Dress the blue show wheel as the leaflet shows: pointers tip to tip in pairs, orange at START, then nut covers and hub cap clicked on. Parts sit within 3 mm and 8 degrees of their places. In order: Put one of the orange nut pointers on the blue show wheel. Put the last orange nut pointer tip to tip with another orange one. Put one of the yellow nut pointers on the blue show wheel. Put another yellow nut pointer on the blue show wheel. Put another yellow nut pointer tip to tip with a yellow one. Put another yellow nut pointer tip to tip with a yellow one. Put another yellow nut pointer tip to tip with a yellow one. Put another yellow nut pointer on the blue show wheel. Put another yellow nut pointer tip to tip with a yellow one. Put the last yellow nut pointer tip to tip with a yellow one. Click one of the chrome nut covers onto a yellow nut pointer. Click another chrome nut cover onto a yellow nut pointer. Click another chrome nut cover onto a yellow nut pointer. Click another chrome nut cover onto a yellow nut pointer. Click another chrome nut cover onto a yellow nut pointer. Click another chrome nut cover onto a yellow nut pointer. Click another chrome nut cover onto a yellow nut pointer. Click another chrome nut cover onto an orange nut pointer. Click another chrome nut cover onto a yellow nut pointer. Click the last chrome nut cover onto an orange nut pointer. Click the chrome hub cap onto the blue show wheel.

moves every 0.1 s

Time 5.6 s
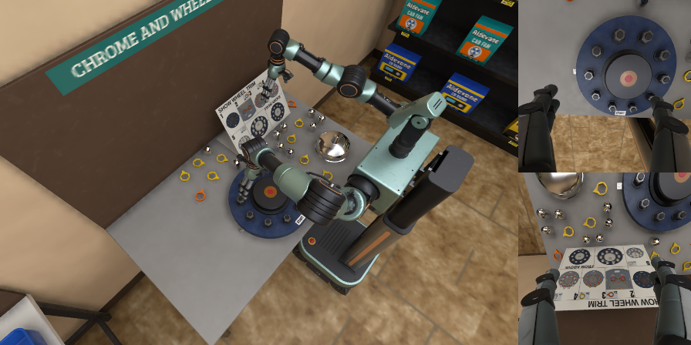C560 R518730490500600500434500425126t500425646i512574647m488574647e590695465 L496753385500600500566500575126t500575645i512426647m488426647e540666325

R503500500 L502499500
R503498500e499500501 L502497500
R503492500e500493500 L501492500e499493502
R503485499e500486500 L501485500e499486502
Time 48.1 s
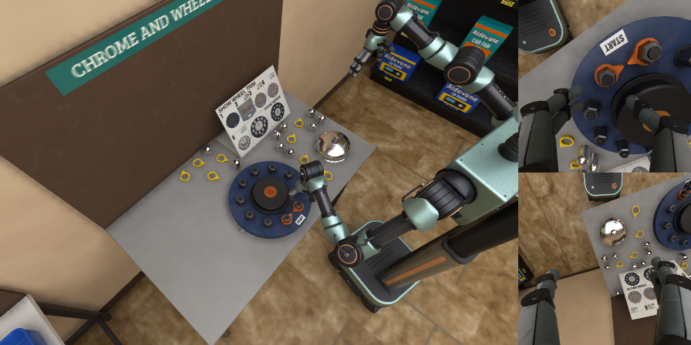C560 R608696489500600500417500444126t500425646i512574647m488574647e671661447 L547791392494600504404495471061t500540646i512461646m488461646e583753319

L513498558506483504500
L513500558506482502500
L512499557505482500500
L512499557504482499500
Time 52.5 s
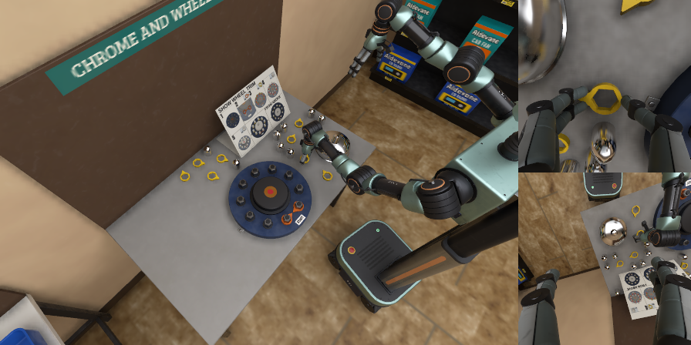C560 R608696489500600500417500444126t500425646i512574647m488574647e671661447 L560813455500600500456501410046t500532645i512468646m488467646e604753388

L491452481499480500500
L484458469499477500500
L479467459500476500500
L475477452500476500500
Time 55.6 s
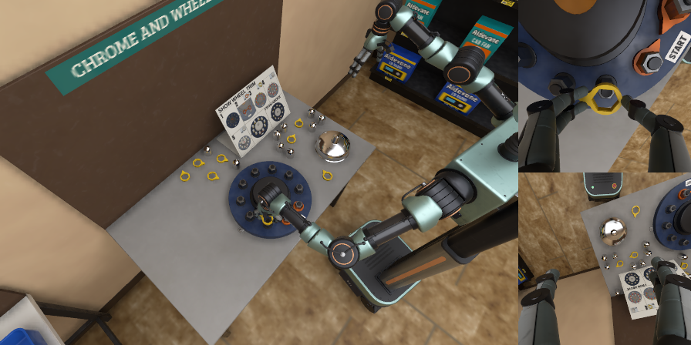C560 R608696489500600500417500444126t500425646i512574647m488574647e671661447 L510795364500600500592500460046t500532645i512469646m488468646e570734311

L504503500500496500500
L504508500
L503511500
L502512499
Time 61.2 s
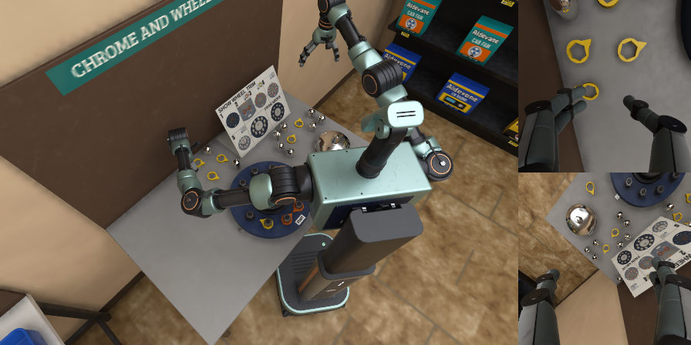C560 R561696497500600500401500487126t500425646i512574647m488574647e600661431 L418793429500600500567500425052t500535645i512466647m488466646e448732353

B504520488
B502511493
hold
hold
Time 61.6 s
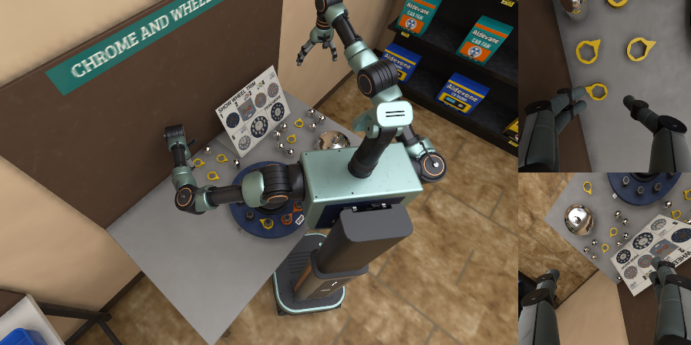C560 R559696498500600500401500488126t500425646i512574647m488574647e596661430 L415793432500600500565500424052t500535645i512466647m488466646e443732356

hold
hold
hold
hold
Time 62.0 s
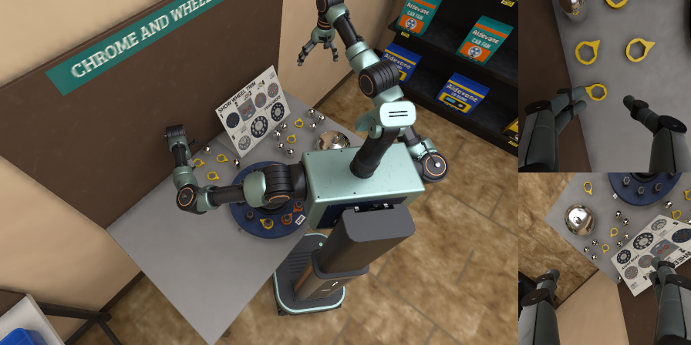C560 R559696497500600500401500488126t500425646i512574647m488574647e596661430 L415793432500600500565500424052t500535645i512466647m488466646e443732357

hold
hold
hold
hold
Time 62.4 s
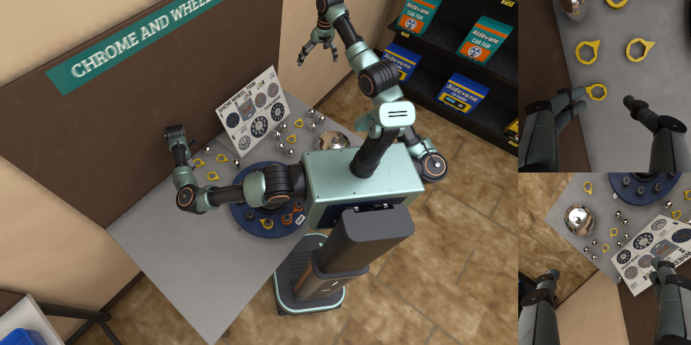C560 R560696497500600500401500488126t500425646i512574647m488574647e596661430 L415793432500600500565500424052t500535645i512466647m488466646e443732356

L506501505501508501500
L510503513501518501500
L514504524500528501500
L516505533500535501500
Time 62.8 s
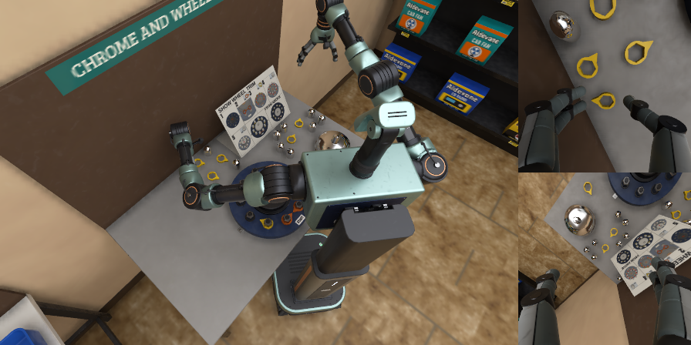C560 R559696497500600500401500488126t500425646i512574647m488574647e596661430 L419795439499600501539501408052t500535645i512466647m488466646e447738362

L513509535500536500500
L506512529499531500500
L500514517499521500500
L498513506500512500500
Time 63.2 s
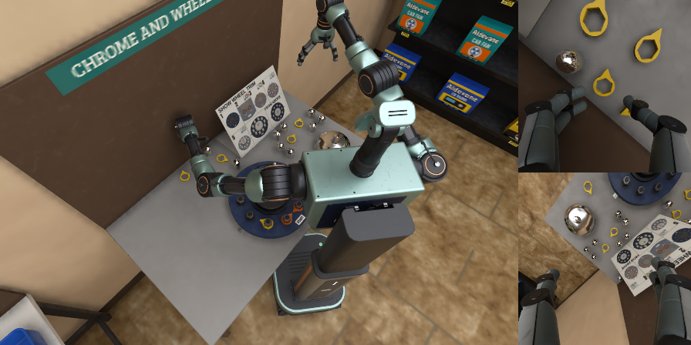C560 R560696498500600500401500488126t500425646i512574647m488574647e596661430 L421800450500600500501500400052t500535645i512466647m488466646e456745378

L499508500500506500500
hold
hold
hold
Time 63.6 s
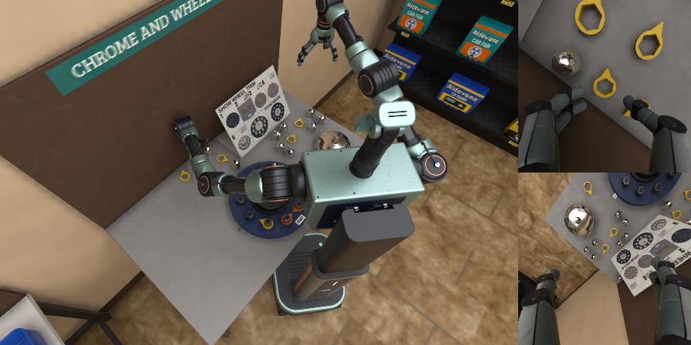C560 R559696497500600500401500488126t500425646i512574647m488574647e596661430 L421802450500600500498500400052t500535645i512466647m488466646e457745379

hold
hold
L499501498501521501500
L498506498501540501500
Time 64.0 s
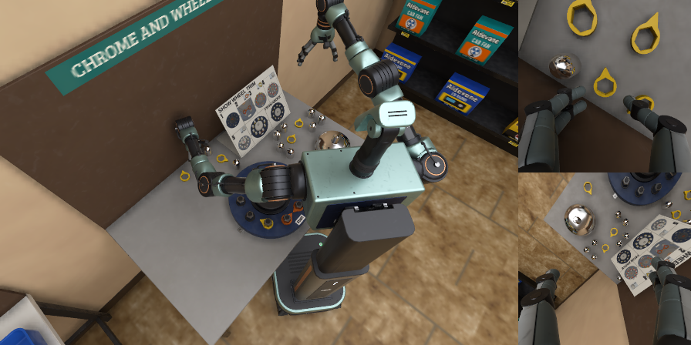C560 R559696497500600500401500488126t500425646i512574647m488574647e596661430 L420803450500600500477500403052t500535645i512466647m488466646e457745379

L499514499500533500500
L500521499500515500500
L501526500
L501526499
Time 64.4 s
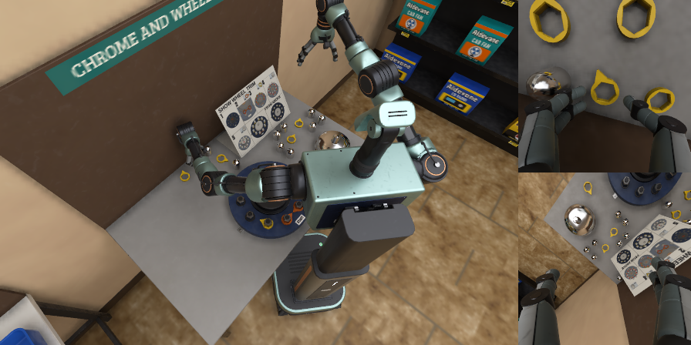C560 R559696498500600500401500488126t500425646i512574647m488574647e596661430 L420813450500600500456500410052t500535645i512466647m488466646e459747381

L501520499
L501513499t500496500i500504500m500504500
L501505499i500505500m500505500
Lt500496500i500505500
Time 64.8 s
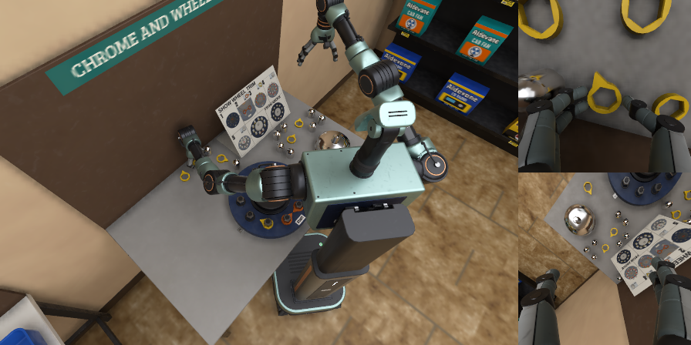C560 R560696497500600500401500488126t500425646i512574647m488574647e596661430 L420818450500600501457501410046t500533645i512468646m488469646e461748382

Lt500496500i500505500m500504500
Lt500496500i500505500m500504500
Lt500499500i500501500m500501500
Lt500495499i500504499m500504499
Lt500490498i500507499m500507499
L501498498i500508498m500508498
L502488498500503501500t500489497i500509498m500509498
L503475498501507502500
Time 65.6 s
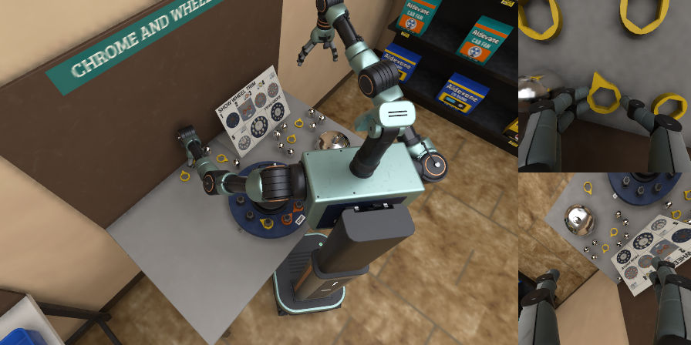C560 R559696498500600500401500488126t500425646i512574647m488574647e596661430 L420816450500600501455500411042t500530645i512471646m488471646e461748381

L507463494503515504500t500489498
L513458490504522505500
L523460484504526506500
L532466480503527506500
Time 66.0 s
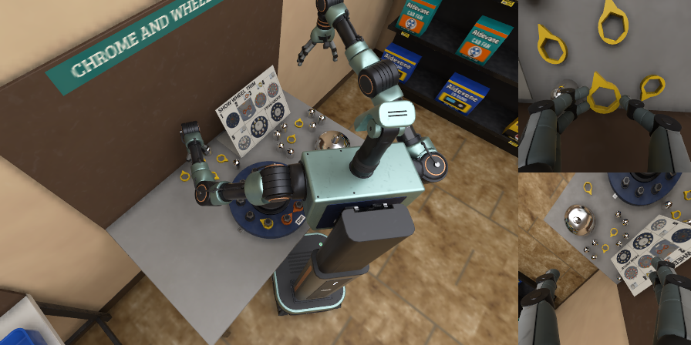C560 R559696497500600500401500488126t500425646i512574647m488574647e596661430 L425800447493599507431500427042t500530645i512471646m488471646e454746367

L540474476502528505500
L544482473501528505500
L548489471499529503500
L549494470497530502500
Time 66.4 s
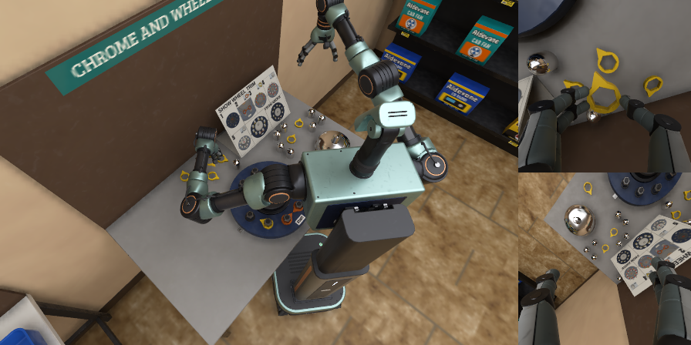C560 R559696497500600500401500488126t500425646i512574647m488574647e596661431 L443793436489599512408494462042t500530645i512471646m488471646e445737349

L548497471496529501500
L548498471495529500500
L546499471494529498500
L546500471493529497500
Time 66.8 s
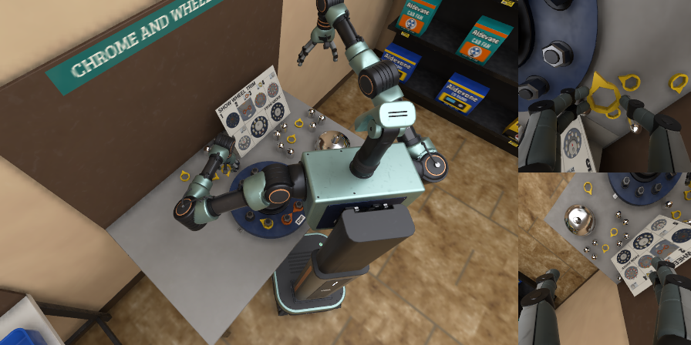C560 R560696497500600500401500488126t500425646i512574647m488574647e596661431 L463792424493599510400492505042t500530645i512471646m488471646e443731342

L543500474493527497500
L538500477493524497500
L528503483494517497500
L516507490497509498500
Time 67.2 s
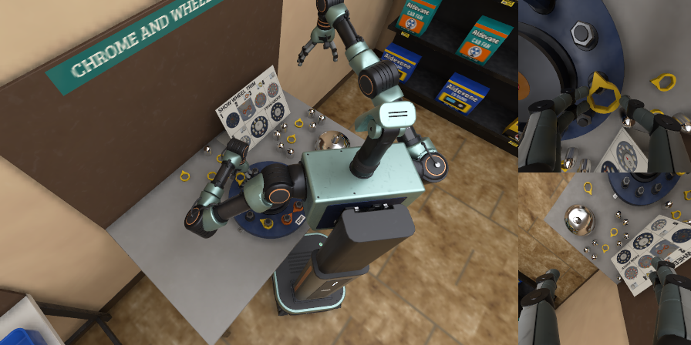C560 R560696497500600500401500488126t500425646i512574647m488574647e596662431 L479793414499600502408498539042t500530645i512471646m488471646e452744339

L507507495498504499500
L502503498499502500500
hold
L501499499
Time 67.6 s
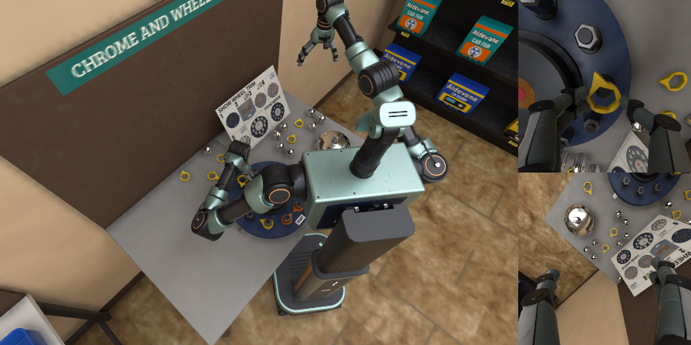C560 R559696497500600500401500488126t500425646i512574647m488574647e596662431 L481795413500600500410500543042t500530645i512471646m488471646e455748339

hold
hold
L501507499500499500500
L501515499
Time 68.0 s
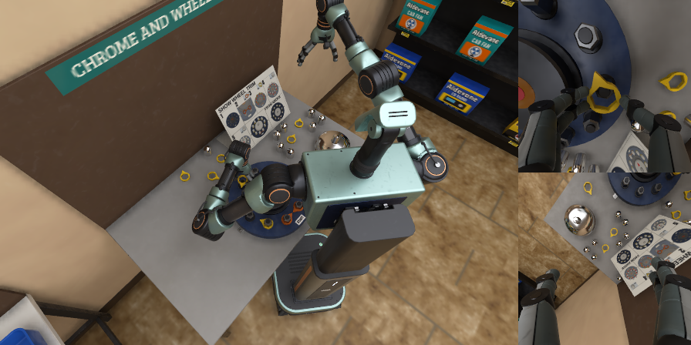C560 R559696497500600500401500488126t500425646i512574647m488574647e596662431 L481796413500600500409500542042t500530645i512471646m488471646e456749338

L501516499500499500500
L501513499
L501514499
L501515499
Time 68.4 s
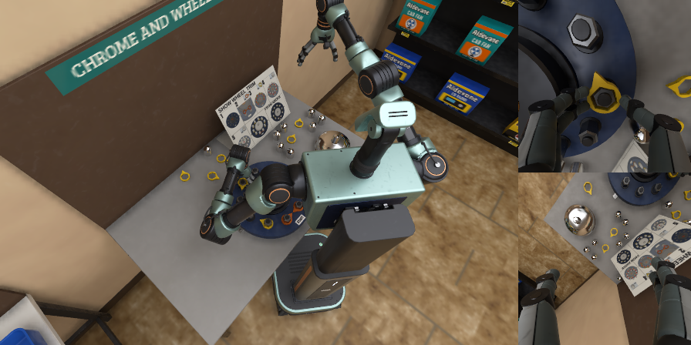C560 R559696497500600500401500488126t500425646i512574647m488574647e596662431 L481803413500600500409500542042t500530645i512471646m488472646e462754336

L501514499
L501511499t500492498i500506499m500506499
L501506499t500497500i500502500m500502500
Lt500501500i500499500m500499500
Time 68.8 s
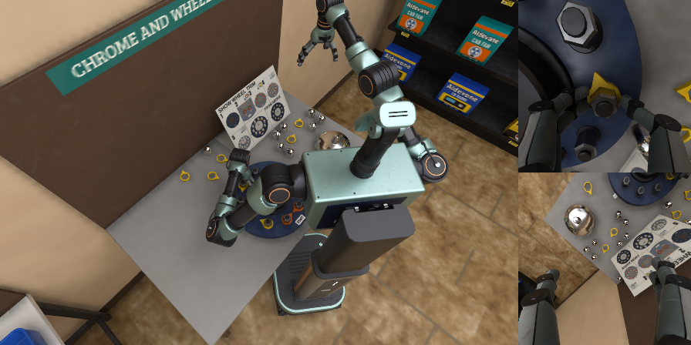C560 R560696497500600500401500488126t500425646i512574647m488574647e596662431 L481808413500600500409500542042t500530646i512471646m488471646e466757335

Lt500502500i500498500m500498500
Lt500503500i500497500m500497500
Lt500503500i500496500m500496500
Lt500503500i500497500
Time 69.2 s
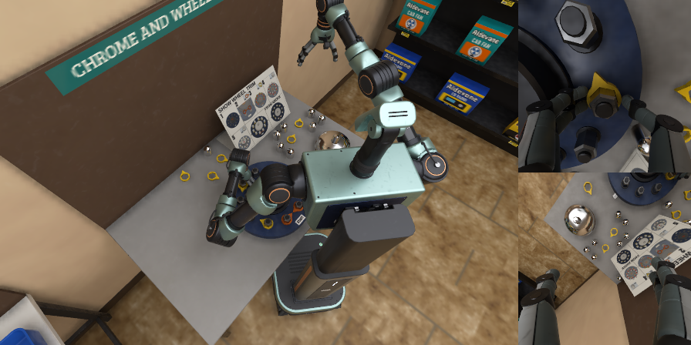C560 R559696497500600500401500488126t500425646i512574647m488574647e596662431 L481809413500600500409500542048t500534646i512468646m488468646e467758335

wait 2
Lm500499500
hold
Lm500498500
hold
L501497499
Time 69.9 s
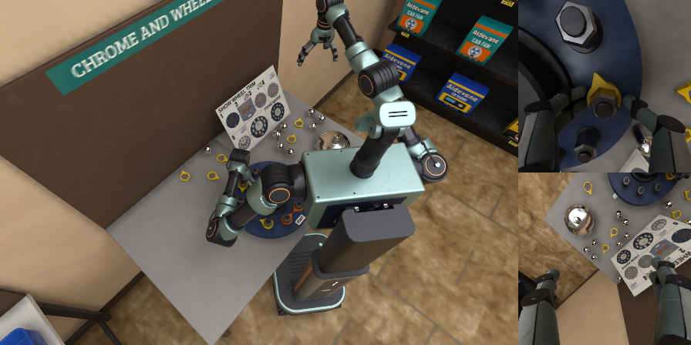C560 R559696497500600500401500488126t500425646i512574647m488574647e596662431 L481809413500600500409500542052t500535646i512466646m488466646e467757335

L501486499
L500472500
L495459502500497500500
L488451506500495500500
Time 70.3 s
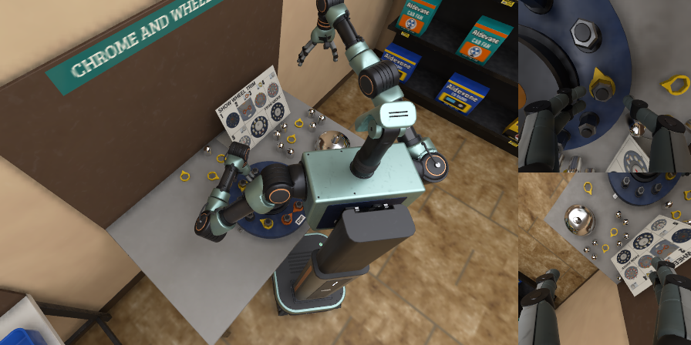C560 R560696497500600500401500488126t500425646i512574647m488574647e596662431 L479796414500600500408500539053t500535646i512466646m488465646e457750338

L471461513500492500500
L454480521500490500500
L443492524500490500500
L440496523501490500500
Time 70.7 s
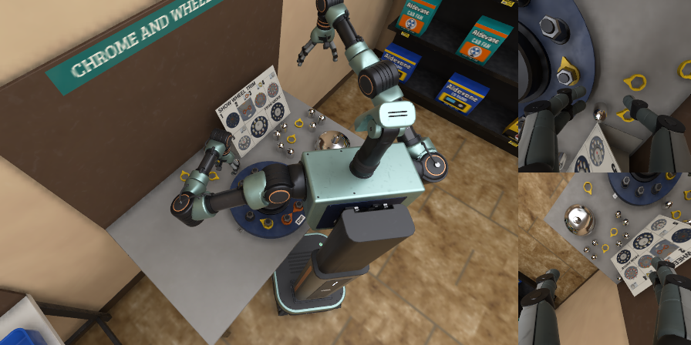C560 R559696497500600500401500488126t500425646i512574647m488574647e596662431 L459788423500600500404500526053t500535646i512466646m488465646e441728345

L440498518501490500500
L440498514500490500500
L437498509500490501500
L438499505501490501500
